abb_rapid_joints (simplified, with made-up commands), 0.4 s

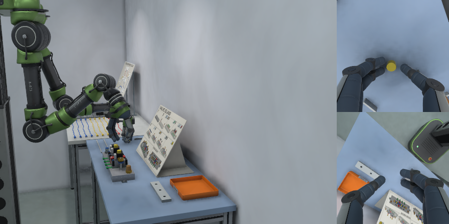R joints 18 -6 136 -17 -93 -160, 403 -361 1042, 0 0 -100, -70 71 0, 29, tips 0 -24 146, 12 22 146, -12 23 147. L joints 12 12 77 -28 -58 -134, 571 371 819, 0 0 -100, 64 77 0, 30, tips 0 24 145, 12 -23 147, -12 -23 147. Torso joints 708. Base. Camera 174 -1782 1453, 29 94 -21, 96 -29 0
T_ROB_R: MoveAbsJ [18.4,-5.8,136.1,-16.8,-93.2,-159.8], v10, fine, tool0;
T_ROB_R: g_MoveTo 29.3;
T_ROB_R: Set_thumb [0.0,-23.8,145.7];
T_ROB_R: Set_index [11.5,22.4,146.2];
T_ROB_R: Set_middle [-11.5,22.7,146.6];
T_ROB_L: MoveAbsJ [12.2,11.7,76.7,-27.7,-58.0,-133.6], v10, fine, tool0;
T_ROB_L: g_MoveTo 29.7;
T_ROB_L: Set_thumb [0.0,23.7,145.4];
T_ROB_L: Set_index [11.5,-23.1,146.9];
T_ROB_L: Set_middle [-11.5,-23.2,147.1];
Set_torso [708.0];
Set_base [0.0,0.0,0.0];

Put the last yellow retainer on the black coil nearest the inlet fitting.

T_ROB_R: MoveAbsJ [18.4,-5.7,136.0,-16.9,-93.2,-159.8], v10, fine, tool0;
T_ROB_R: g_MoveTo 29.5;
T_ROB_R: Set_thumb [0.0,-23.6,145.6];
T_ROB_R: Set_index [11.5,22.6,146.2];
T_ROB_R: Set_middle [-11.5,22.4,146.5];
T_ROB_L: MoveAbsJ [12.2,11.8,76.0,-27.9,-57.5,-133.3], v10, fine, tool0;
T_ROB_L: g_MoveTo 20.5;
T_ROB_L: Set_thumb [0.0,18.7,145.4];
T_ROB_L: Set_index [11.5,-17.9,146.7];
T_ROB_L: Set_middle [-11.5,-17.8,146.8];
